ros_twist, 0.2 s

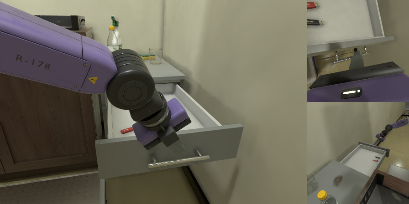R 598 -105 68, 50 30 -81, 85 0 53, 0. Camera 440 -471 367, 21 89 -41, 97 -23 2

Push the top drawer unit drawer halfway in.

twist: {linear: {x: -0.002, y: 0.071, z: -0.001}, angular: {x: 0.02, y: 0.02, z: 0.00}}
gripper: {position: 0.001}
